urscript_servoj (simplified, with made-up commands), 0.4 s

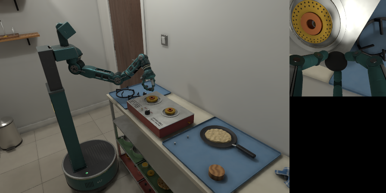R joints 34 64 70 -36 -105 -137, 529 -376 140, 4 -4 -100, 8 100 -4, 42, tips 0 -31 152, 22 12 152, -27 16 152. Torso joints 531. Base. Camera -173 -1580 789, 42 78 -46, 86 -50 -7
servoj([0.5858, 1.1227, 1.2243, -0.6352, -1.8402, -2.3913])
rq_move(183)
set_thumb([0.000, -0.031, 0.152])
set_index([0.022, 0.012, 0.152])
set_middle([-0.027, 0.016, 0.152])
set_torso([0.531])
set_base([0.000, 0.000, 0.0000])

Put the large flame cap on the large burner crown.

servoj([0.7196, 1.1849, 1.0809, -0.6268, -1.7657, -2.3486])
rq_move(209)
set_thumb([0.000, -0.019, 0.148])
set_index([0.010, 0.002, 0.146])
set_middle([-0.013, 0.005, 0.146])
set_base([0.000, 0.000, 0.0001])
